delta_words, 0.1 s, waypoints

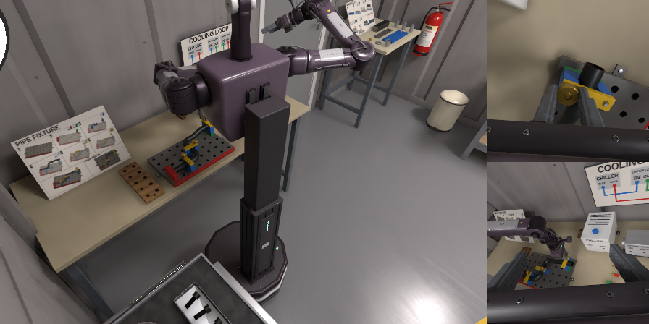R 119 559 1463, -85 50 16, 36 33 87, 110. L -218 1012 1386, 0 100 0, 86 0 -51, 27. Base. Camera 1126, 0 70 71, 100 0 0

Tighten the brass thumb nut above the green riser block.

R right 0 tipaway 0 L right 0 cw 40 close 27 B500500500
